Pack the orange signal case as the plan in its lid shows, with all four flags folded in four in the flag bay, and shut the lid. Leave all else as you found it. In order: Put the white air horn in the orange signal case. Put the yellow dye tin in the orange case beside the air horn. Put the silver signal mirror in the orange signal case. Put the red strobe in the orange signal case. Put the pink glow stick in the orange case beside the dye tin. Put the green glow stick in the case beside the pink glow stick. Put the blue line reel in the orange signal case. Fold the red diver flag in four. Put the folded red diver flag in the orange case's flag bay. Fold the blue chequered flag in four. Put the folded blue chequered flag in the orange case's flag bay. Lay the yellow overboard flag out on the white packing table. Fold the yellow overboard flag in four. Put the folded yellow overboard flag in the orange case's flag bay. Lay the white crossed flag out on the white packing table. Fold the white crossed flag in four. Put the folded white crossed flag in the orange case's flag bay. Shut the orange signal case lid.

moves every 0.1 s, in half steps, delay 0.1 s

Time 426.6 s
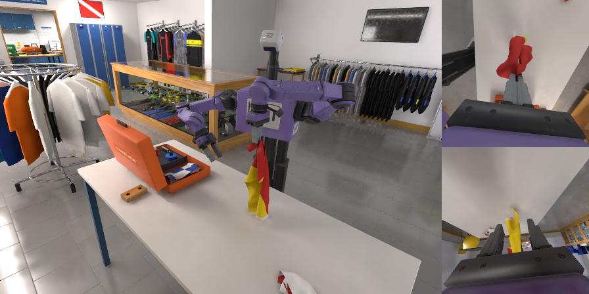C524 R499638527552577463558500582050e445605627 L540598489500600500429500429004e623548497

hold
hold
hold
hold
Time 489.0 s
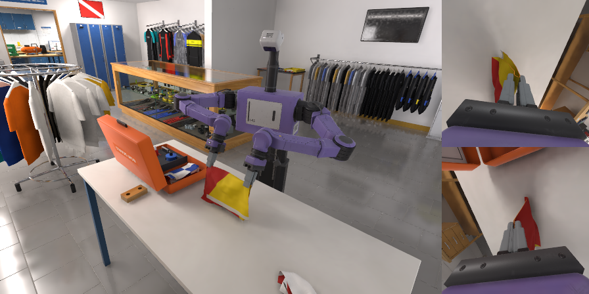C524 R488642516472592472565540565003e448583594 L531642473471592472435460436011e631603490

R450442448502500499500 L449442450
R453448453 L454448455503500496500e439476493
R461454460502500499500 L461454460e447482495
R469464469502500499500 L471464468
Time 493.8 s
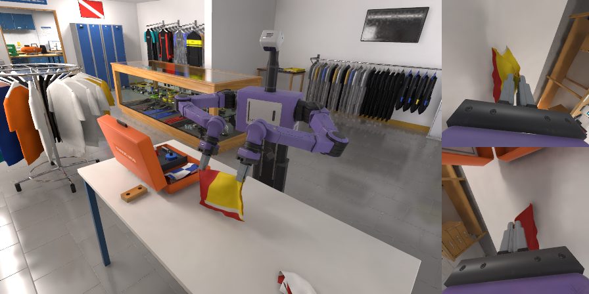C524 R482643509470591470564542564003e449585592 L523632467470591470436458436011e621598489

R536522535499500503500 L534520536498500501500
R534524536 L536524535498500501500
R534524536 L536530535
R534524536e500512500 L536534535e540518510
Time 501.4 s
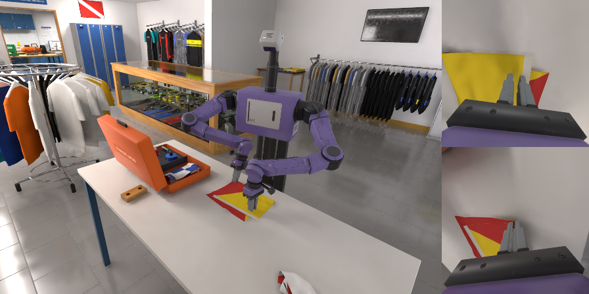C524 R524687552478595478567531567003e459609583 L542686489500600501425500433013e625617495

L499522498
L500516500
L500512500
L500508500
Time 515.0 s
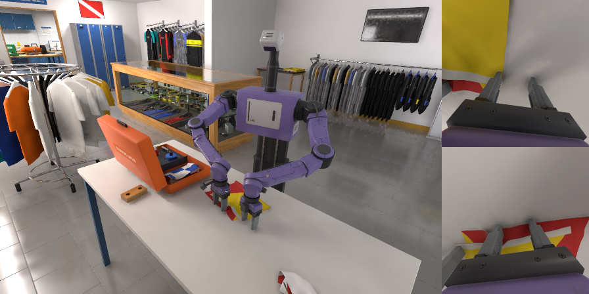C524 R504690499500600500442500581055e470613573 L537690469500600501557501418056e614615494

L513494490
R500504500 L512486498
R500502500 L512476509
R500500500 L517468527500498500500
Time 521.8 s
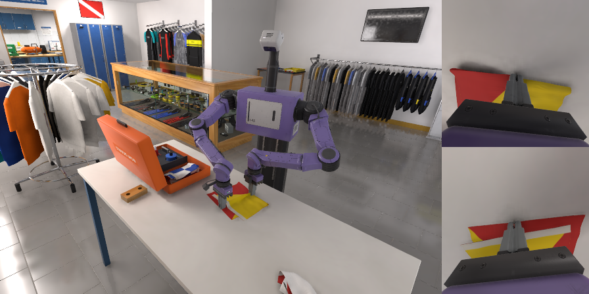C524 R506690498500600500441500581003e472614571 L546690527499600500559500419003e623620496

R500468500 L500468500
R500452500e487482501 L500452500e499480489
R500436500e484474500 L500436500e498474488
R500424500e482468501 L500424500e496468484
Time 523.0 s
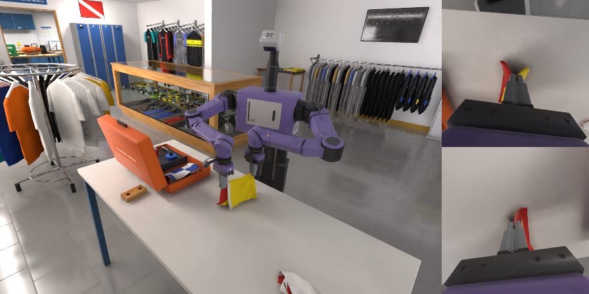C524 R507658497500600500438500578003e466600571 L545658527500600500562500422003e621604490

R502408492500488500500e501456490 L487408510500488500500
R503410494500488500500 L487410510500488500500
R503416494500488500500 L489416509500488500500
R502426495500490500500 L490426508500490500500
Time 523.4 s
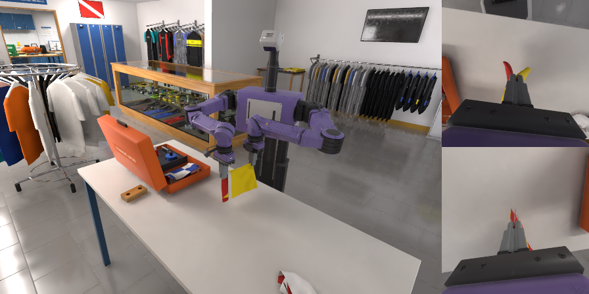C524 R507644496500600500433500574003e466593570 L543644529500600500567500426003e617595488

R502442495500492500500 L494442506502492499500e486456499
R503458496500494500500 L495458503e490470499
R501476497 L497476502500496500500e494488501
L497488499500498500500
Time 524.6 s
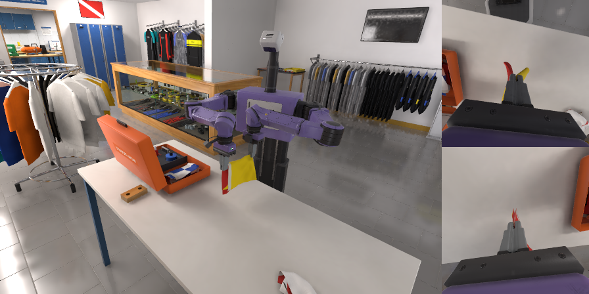C524 R507634495500600500430500571003e466587568 L542635529500600500570500429003e615586488

hold
hold
hold
hold
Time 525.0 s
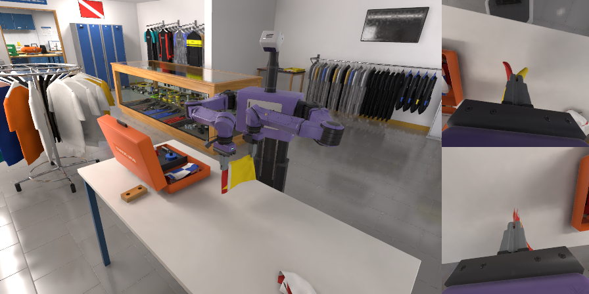C524 R507635495500600500430500571003e466587568 L542635529500600500570500429003e615586488

hold
hold
hold
hold
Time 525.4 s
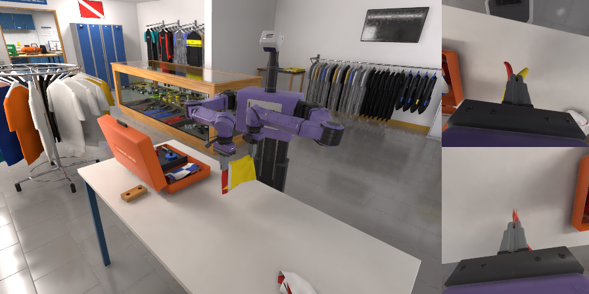C524 R507635495500600500430500571003e466587568 L542635529500600500570500429003e615586488

hold
hold
hold
hold
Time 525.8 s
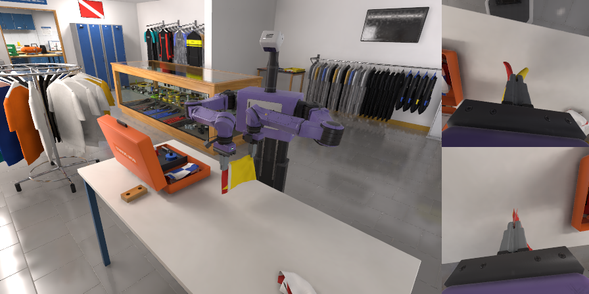C524 R507635495500600500430500571003e466587568 L542635529500600500570500429003e615586488

hold
hold
hold
hold
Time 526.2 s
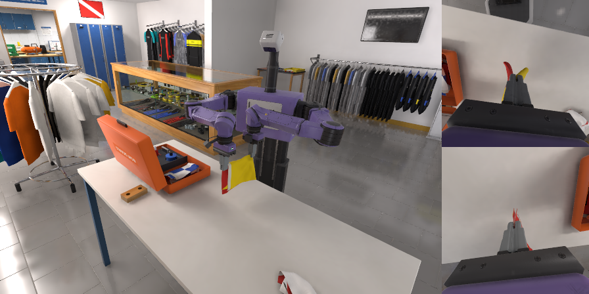C524 R507635495500600500430500571003e466587568 L542635529500600500570500429003e615586488

hold
B500500498
B500500490
B500500478
B500500463
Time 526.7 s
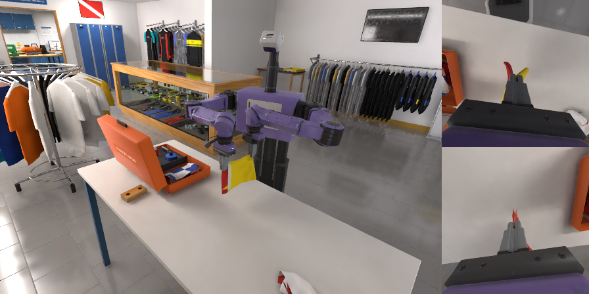C524 R506635495500600500430500572003e466587569 L542635530500600500570500428003e614586487

R495500503 B500500450
L495500503 B500500438
B500500430
B500500423
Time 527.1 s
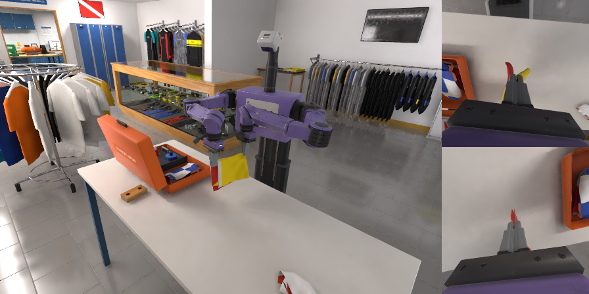C524 R492635505500600500440500580003e462587584 L532635535500600500560500420003e598586484

R500498503 B500500420
B500500418
B500500419
B500500422
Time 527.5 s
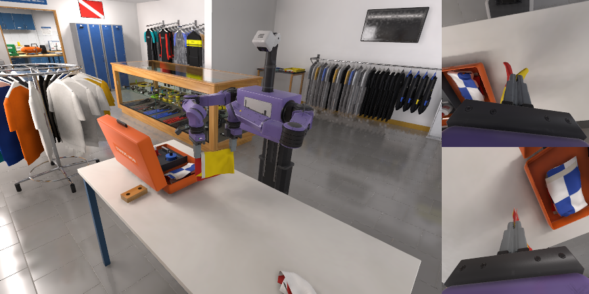C524 R472635526500600500459500591003e460587610 L517635546500600500541500409003e571586482

B500500429
B500500438
B500500449
R502500496 B500500461
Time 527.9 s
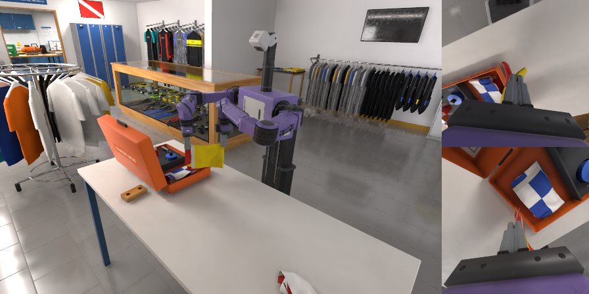C524 R458634550500600499478501598003e463587633 L506635560500600500522500402003e546586486

B500500474
R502500496 L504500497 B500500488
R502500495
hold
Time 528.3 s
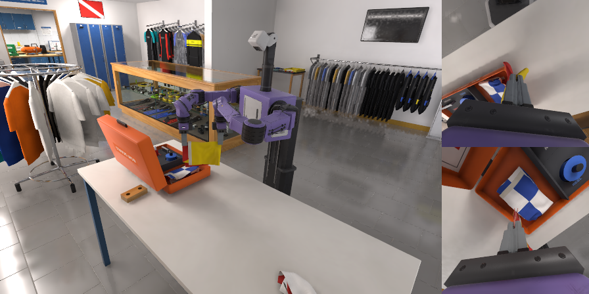C524 R454634560500600499486501599003e465587643 L503635566500600500514500401003e536586489

hold
hold
hold
hold
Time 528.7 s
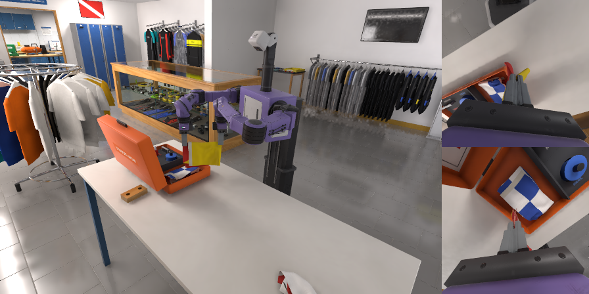C524 R454634558500600500486500599003e465587642 L503635565500600500514500401003e536586489

hold
hold
hold
hold
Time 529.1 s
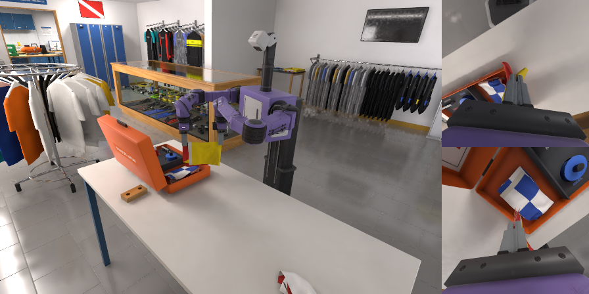C524 R454634559500600500486500599003e465587642 L503635566500600500514500401003e536586489

hold
hold
hold
hold
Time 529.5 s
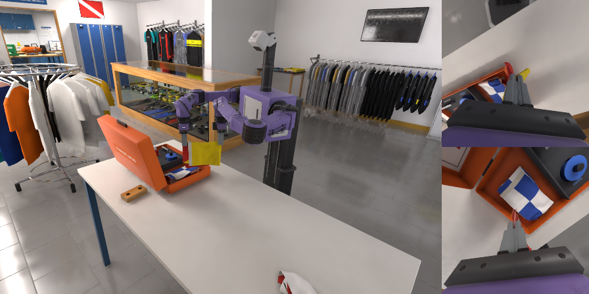C524 R454634559500600500486500599003e465587642 L503635566500600500514500401003e536586489

hold
hold
hold
hold
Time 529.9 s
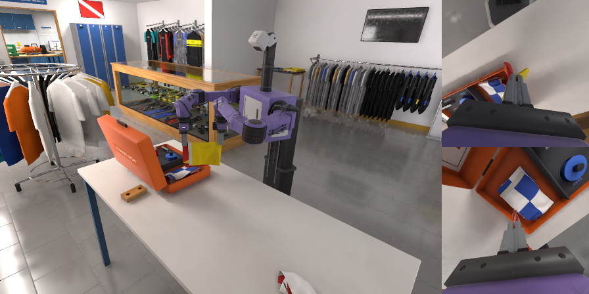C524 R454634559500600500486500599003e465587642 L503635566500600500514500401003e536586489

hold
hold
hold
hold
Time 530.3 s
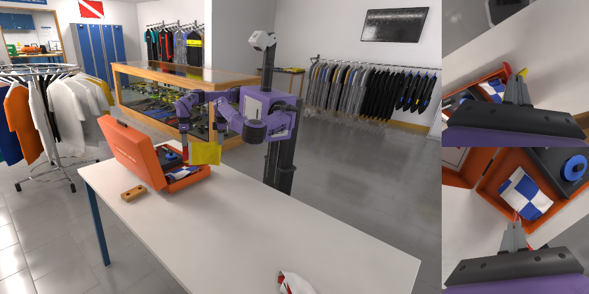C524 R454634559500600500486500599003e465587642 L503635566500600500514500401003e536586489

hold
hold
hold
R496500500502498501500 L494500504502498501500
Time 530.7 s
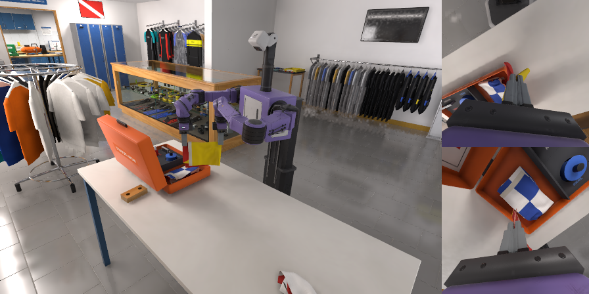C524 R454634559500600500486500599003e465587642 L503635566500600500514500401003e536586489

R490500498503496503500 L486500507504496502500
R479500497505492504500 L475500513505492502500
R469500495507488508500 L461498520507488503500
R459498495509484509500 L449498525511484505500
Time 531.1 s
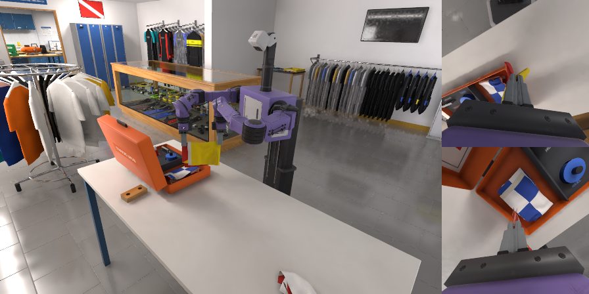C524 R453635558499600501484499599003e466586641 L501635566499600501516501401003e536587489

R450498493510480511500 L436498530513480506500e477518522
R446498493512480512500 L432500533516478509500e479524521
R445500491514478513500 L430498534516478509500e479528523
R444498492514478513500 L428498533516478509500
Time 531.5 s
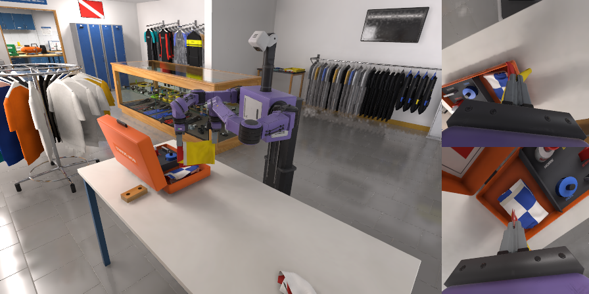C524 R446634558494600506475493597003e467586637 L493635571497600507525508403003e532588492

R444500492514478513500 L428498533516478509500
R445500495513478515500 L429498536516476509500
R446500498513478515500e511504470 L427498540516476509500e475518532
R448500503512476516500e509508480 L428500542515474511500e477522531
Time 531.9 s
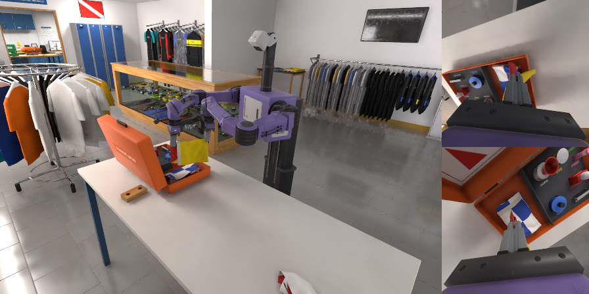C524 R437634557487598512465484592003e469585630 L482634576492599515536517408003e529591497

R453500507512476516500e504510486 L429500545516474514500
R453500512512476516500 L429500545515474515500
R455500513512476516500 L431502546515474515500
R455500513512474516500 L431500546515474515500
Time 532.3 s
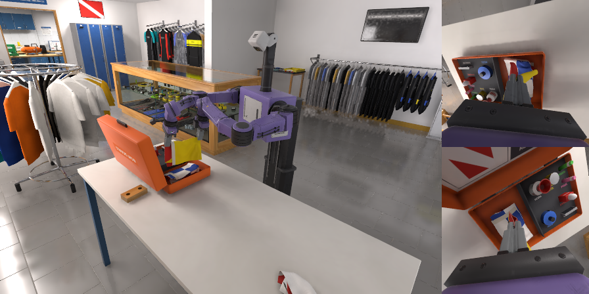C524 R430635557477596517456474586003e470586628 L471635583484596521547526415002e525594502

R457502513512474516500 L431502546515474515500e478512539
R456502515512476516500 L431502546515474515500e480516539
R458504516512478516500 L434504545513476515500e482520540
R459506519511482514500 L439506543513480515500
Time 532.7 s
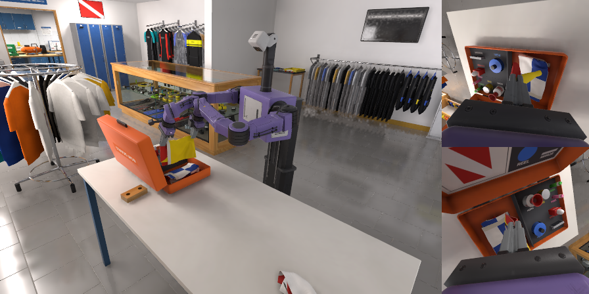C524 R423635560466592519447465577003e470587628 L461635590474593525556536425002e522596508

R460510521511486514500 L446510542511484514500
R463516525510490511500e495514506 L452514538510488511500
R466520526509494509500e496516509 L460518535508494510500
R471520526508498506500e498516510 L466520531507496508500
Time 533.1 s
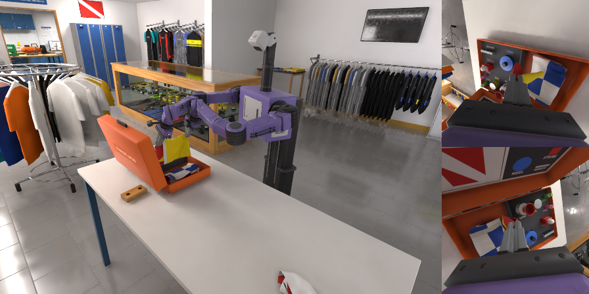C524 R416636563458588522444456570003e469587629 L452636597465590528560544433002e519599514

R473518525506500505500 L473518525506500507500
R480514520 L480516520504500506500
R485510515505500502500 L485510513505500504500
R492506507 L493506510503500503500
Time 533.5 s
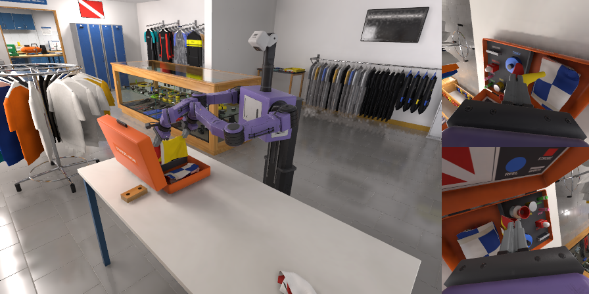C524 R412639567456586525444452568003e469590631 L447639601462587530559548435002e518601518

R497502503502500501500
L499500502
R500500500
hold
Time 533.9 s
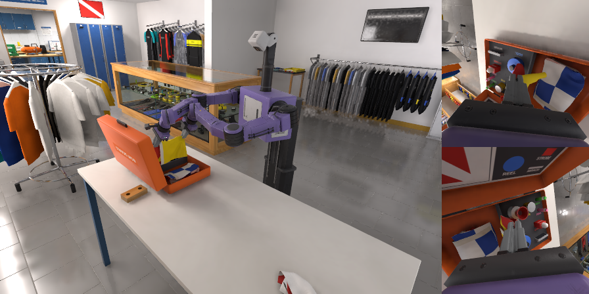C524 R411640568455585526445451567003e469590631 L446640602460586531558550436002e518602519

hold
hold
hold
hold
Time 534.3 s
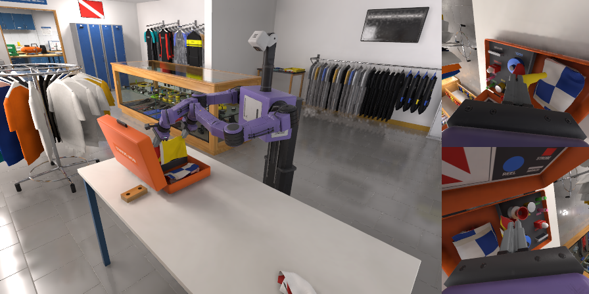C524 R411640568455586526445451567003e469590631 L446640602460586531558550436002e518602519

hold
hold
hold
hold
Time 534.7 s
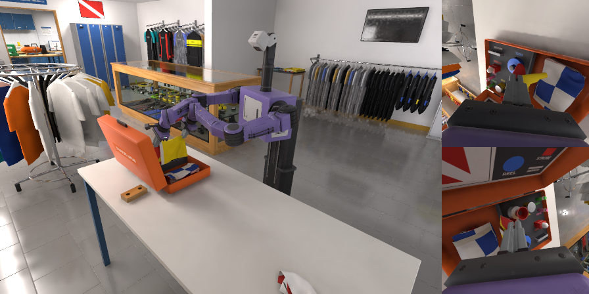C524 R411640568455586526445451567003e469590631 L446640602460586531558550436002e518602519

R500504500 L500504500
R499510502498500499500 L500510500501500503500
R498520504497500497500 L499520502
R498530504 L498530504502500505500e507524499
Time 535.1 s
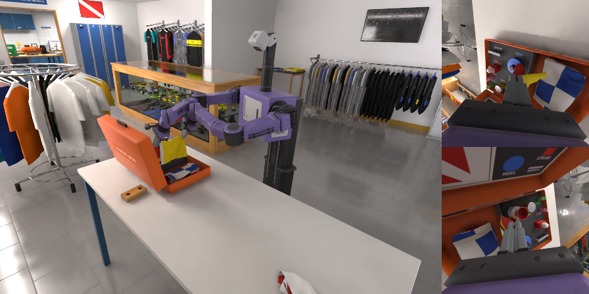C524 R411640568455586526445451567003e469590631 L446640602460586531558550436002e518602519

R497538503496498494500 L497538503503500508500e509532500
R497546503495498496500 L497546503502500510500
R497548503494498495500 L497548503502502510500
R499550502e501528507 L499550502503502508500
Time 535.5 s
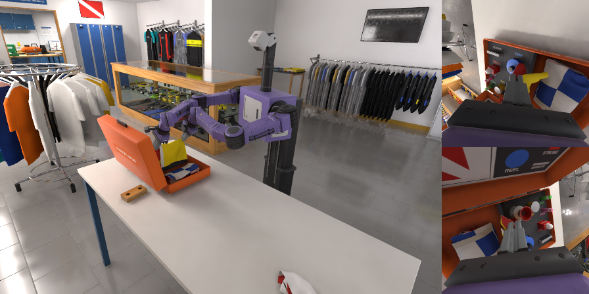C524 R410646568457587524443454568003e469592632 L445646603457585532557553437002e519606518

R503546497495498498500 L503546499
R508540493 L508542493
R515534485496500500500 L515534485
R522526479497500503500 L523526478501500498500e517518477
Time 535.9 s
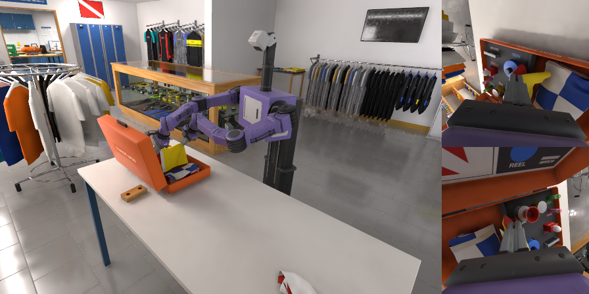C524 R411653568459589521442456569003e469596632 L445653603455583534554555437002e521610517

R531520470 L530518472500500496500e520514470
R537514466 L537514466e523512464
R539510463499500502500 L539510463499498493500e524506460
R541508462 L541510462499498493500
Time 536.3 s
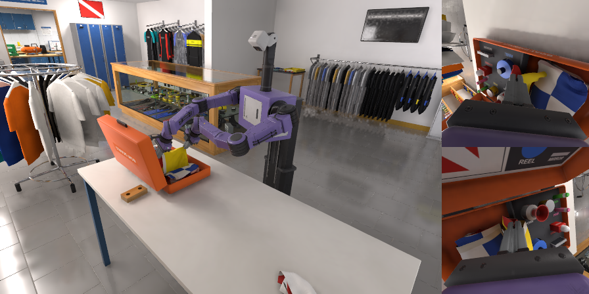C524 R414657564458588520442457569003e470598630 L449657599456583534555555437002e524612513

R542510460497500501500 L542512460499500493500
R542514460497500503500 L542514460497500492500
R542518460 L542518460497500492500
R542520460497500503500e516514474 L541520462495500491500e525504468
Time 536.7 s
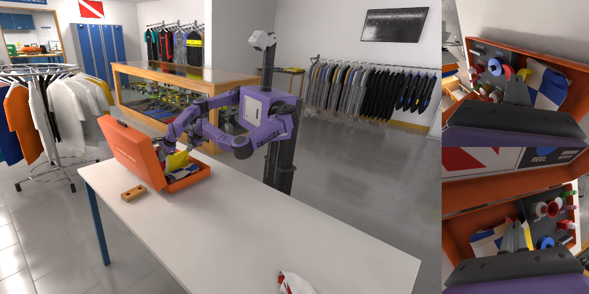C524 R421658558457588519443457570003e472598626 L456658593459585533557552437002e528612507

R540522461497500503500 L540524461495500491500
R540526461497500503500 L540526461495500491500
R539530463 L539528463495500491500
R538532464497500501500 L538532464497498492500
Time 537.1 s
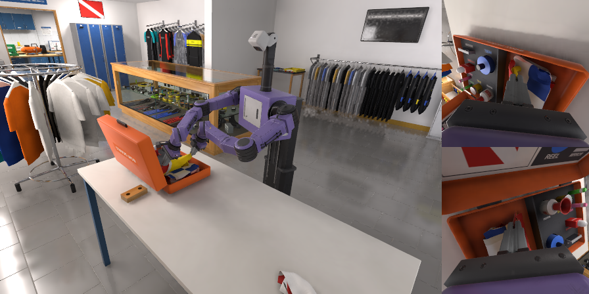C524 R427662552455588518444457571003e474600622 L462662586462587531559548436002e531613501

R535532465497498501500 L537532466497498492500
R535532465496498500500 L536534468e530512476
R532532468 L532532468498500495500e530512478
R530528472 L528528471498500495500e526512481
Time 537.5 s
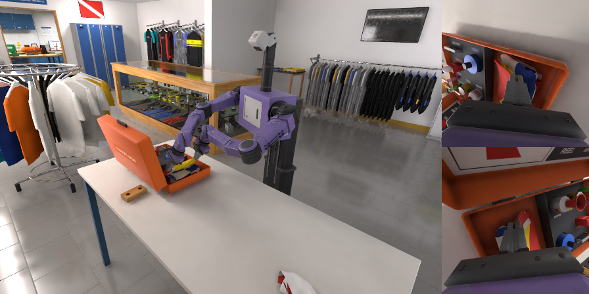C524 R432667546455588516444458571003e478602617 L467667581466589529562545435002e535613497

R523522478497500501500 L523522478
R515516485 L516516483497500497500
hold
L503504497
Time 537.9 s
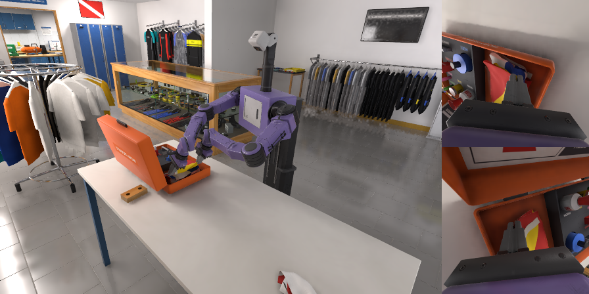C524 R436671542455588515444459572003e480604614 L471671577468590528563543435002e539615494

R503502499
hold
hold
hold
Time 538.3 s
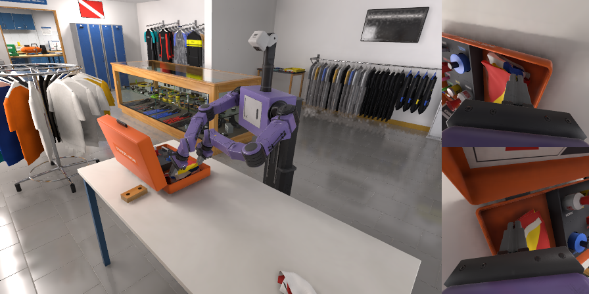C524 R437671542454588515444459572003e481604613 L472671576468591528563542434002e539615494

L500502500
R500502500 L503504499
R503508499 L503508499
R503512497500500500510 L503512497500500500510
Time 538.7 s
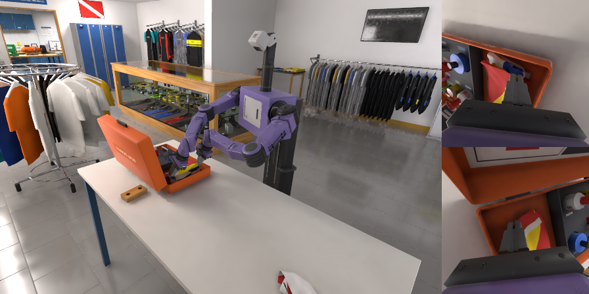C524 R437671542454588515444459572003e481604613 L472671576468591528563542434002e539615494

R503514497500500500505 L503514497500500500505
R503512497500500500507 L504514495
R503510497 L504510495500500500508
R504504495500500500511 L503506497500500500518
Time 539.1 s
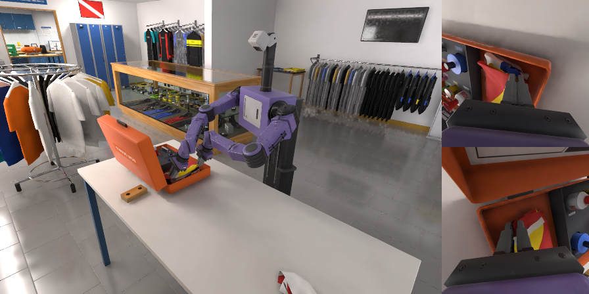C524 R437674541455588515444459572014e482605613 L472673576468591528563542434007e540616494

R504500495 L505500498
R505494494500500500503 L506496496500500500503
R508490493 L508490493
R511486490 L511486490
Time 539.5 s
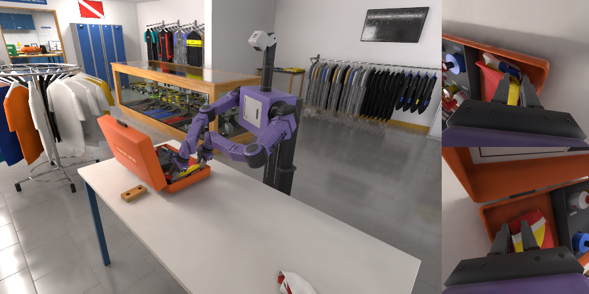C524 R438674540455588515444459572026e483605612 L473674575468591528563542434026e541616493

R514484489e505500494 L513482486
R515480485 L515480485
R517472486 L517472486
R518462484 L517464486e515486481
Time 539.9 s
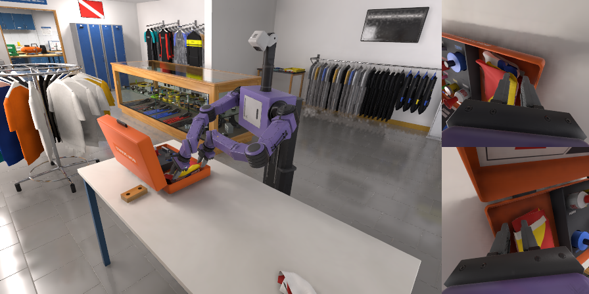C524 R440671539455588515444459572026e483605611 L475671573468591528563542435026e542614491

R519450487 L522452486e516480479
R524442486 L524442486e516478479
R533434486 L531434485
R540428485 L540428485
